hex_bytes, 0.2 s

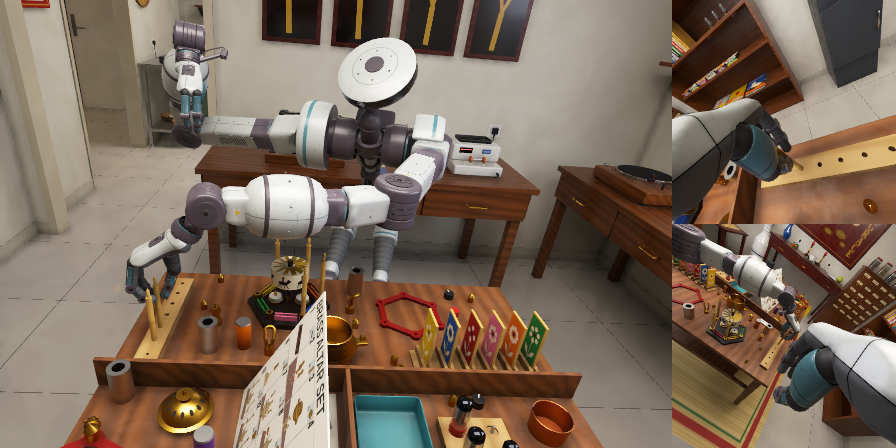R -382 321 1232, 0 100 0, 13 0 -99, 24, tips 21 35 153, 30 80 155, 6 81 154. L -358 605 802, 0 100 0, 96 0 29, 6, tips 22 -45 153, 31 -73 153, 6 -71 151. Base. Camera 1475, 4 44 90, 100 -8 0

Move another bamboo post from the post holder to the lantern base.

800800800800800800CB7800800800800800800800800800800800800800800800FF48087DA7FE80081380880181D7F9800800800
